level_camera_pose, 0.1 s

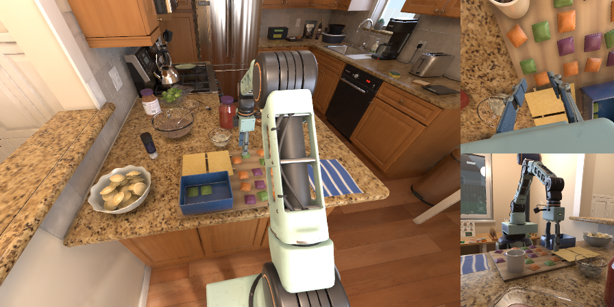R 60 544 626, -1 100 0, 17 1 -98, 56. Base. Camera 1554, 0 68 73, 100 0 0
R515636406499600500517501402056 B500500500

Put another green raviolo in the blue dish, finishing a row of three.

R519641412500600500517500402056
